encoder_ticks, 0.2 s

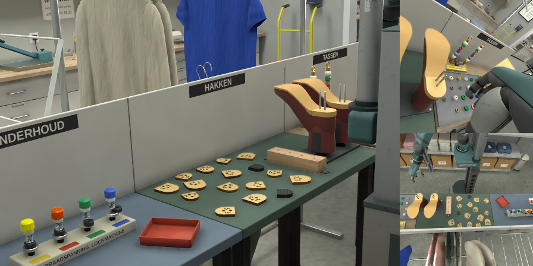R joints -40 20 111 12 0, 480 370 1113, 0 0 -100, 77 64 0, 47, tips 15 4 124, 15 89 125, 6 43 74. Torso joints 738. Base. Camera -1330 -308 1440, 75 60 -28, 61 -79 -4
1595,2281,3307,2182,2051,47,15,4,124,15,89,125,6,43,74,738,0,0,2048

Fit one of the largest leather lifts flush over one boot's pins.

1593,2281,3308,2182,2052,48,15,4,124,15,90,126,6,43,75,738,0,0,2108
